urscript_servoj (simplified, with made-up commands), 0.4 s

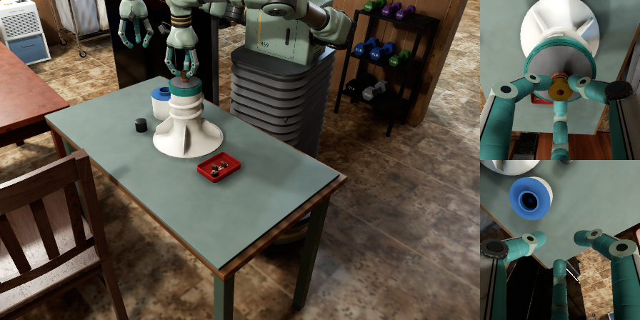R joints 114 59 -90 99 -127 139 -115, 451 -359 1043, -1 0 -100, 25 -97 -1, 40, tips 0 -28 146, 24 14 147, -25 14 147. L joints 120 -8 -108 65 -86 102 -121, 492 -111 1017, 0 0 -100, -91 -41 0, 22, tips 0 19 145, 16 -10 145, -17 -9 144. Torso joints 271. Base. Camera 1359 673 1550, -67 -43 -61, -56 83 3
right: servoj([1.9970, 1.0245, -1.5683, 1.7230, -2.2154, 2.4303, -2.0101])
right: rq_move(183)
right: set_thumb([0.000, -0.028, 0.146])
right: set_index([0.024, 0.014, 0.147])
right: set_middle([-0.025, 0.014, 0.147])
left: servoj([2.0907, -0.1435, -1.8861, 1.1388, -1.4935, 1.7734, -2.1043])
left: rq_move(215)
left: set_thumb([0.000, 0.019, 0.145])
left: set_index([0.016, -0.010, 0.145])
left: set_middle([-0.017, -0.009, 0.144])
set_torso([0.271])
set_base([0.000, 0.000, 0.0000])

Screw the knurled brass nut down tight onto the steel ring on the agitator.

right: servoj([1.9973, 1.0234, -1.5696, 1.7211, -2.2155, 2.4311, -2.0115])
right: rq_move(184)
right: set_thumb([0.000, -0.027, 0.147])
right: set_index([0.025, 0.014, 0.146])
right: set_middle([-0.024, 0.013, 0.147])
left: servoj([2.0796, -0.1398, -1.8727, 1.1450, -1.5149, 1.7776, -2.9099])
left: rq_move(242)
left: set_thumb([-0.001, 0.010, 0.141])
left: set_index([0.005, -0.003, 0.139])
left: set_middle([-0.004, -0.001, 0.137])
set_base([0.000, 0.000, -0.0002])
